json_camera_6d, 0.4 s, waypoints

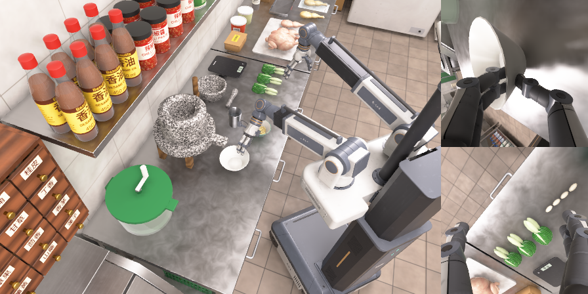R 413 -401 1740, -1 62 79, -92 31 -25, 126, tips 0 -75 146, 12 74 147, -12 74 147. L 105 22 1605, -41 89 20, 41 -2 91, 0, tips 0 6 142, 12 -9 145, -12 -9 145. Camera 1349, 1 -62 -79
{"right": {"position": [0.413, -0.401, 1.740], "rotation": [0.395, 0.723, -0.567, -0.919, 0.307, -0.249], "gripper": 0.126, "thumb": [0.000, -0.075, 0.146], "index": [0.012, 0.074, 0.147], "middle": [-0.012, 0.074, 0.147]}, "left": {"position": [0.105, 0.022, 1.605], "rotation": [-0.814, -0.458, 0.356, 0.410, -0.020, 0.912], "gripper": 0.000, "thumb": [0.000, 0.006, 0.142], "index": [0.012, -0.009, 0.145], "middle": [-0.012, -0.009, 0.145]}}

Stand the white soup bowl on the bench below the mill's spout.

{"right": {"position": [0.413, -0.400, 1.740], "rotation": [0.395, 0.723, -0.566, -0.919, 0.307, -0.249], "gripper": 0.126, "thumb": [0.000, -0.075, 0.146], "index": [0.012, 0.074, 0.147], "middle": [-0.012, 0.074, 0.147]}, "left": {"position": [0.076, 0.016, 1.645], "rotation": [-0.719, -0.547, 0.429, 0.491, 0.038, 0.871], "gripper": 0.000, "thumb": [0.000, -0.018, 0.126], "index": [0.012, 0.015, 0.132], "middle": [-0.012, 0.014, 0.133]}}
